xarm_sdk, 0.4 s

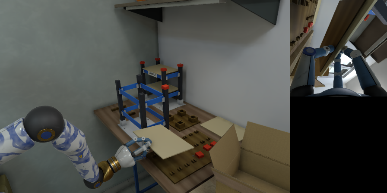R 721 -3 137, 98 -1 21, -21 0 98, 4, tips 0 -21 143, 5 -1 145, -5 -1 145. Base. Camera 354 -611 649, 48 79 -40, 84 -54 -7
arm.set_servo_cartesian([720.5, -3.5, 137.0, 77.8, -0.2, 89.7])
arm.set_gripper_position(26)
arm.move_thumb(0.0, -20.9, 142.8)
arm.move_index(4.9, -1.2, 144.9)
arm.move_middle(-4.6, -1.2, 145.0)
base.move(0.0, 0.0, 0.0)

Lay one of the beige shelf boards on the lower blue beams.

arm.set_servo_cartesian([721.1, -3.6, 137.2, 77.6, -0.2, 89.7])
arm.set_gripper_position(166)
arm.move_thumb(0.0, -1.3, 133.2)
arm.move_index(-27.1, -16.1, 114.9)
arm.move_middle(28.4, -16.2, 114.3)
base.move(-17.4, 0.0, 0.0)
